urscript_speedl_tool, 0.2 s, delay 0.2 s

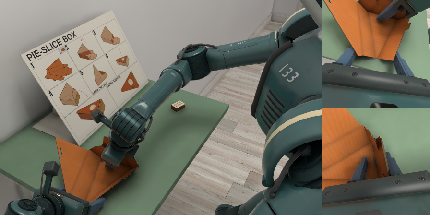R -122 612 615, -27 88 40, 41 -27 87, 43. L -179 615 485, 31 60 74, 92 1 -40, 81. Base. Camera 635, 1 58 81, 100 -1 0

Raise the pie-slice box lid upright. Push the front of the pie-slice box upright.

speedl(in_tool([0.000, 0.000, 0.000, 0.00, 0.00, 0.00]), a=5) # right
rq_move(152) # right
speedl(in_tool([0.009, 0.003, 0.009, -0.01, 0.02, -0.02]), a=5) # left
rq_move(141) # left
set_base([0.000, 0.000, 0.00])
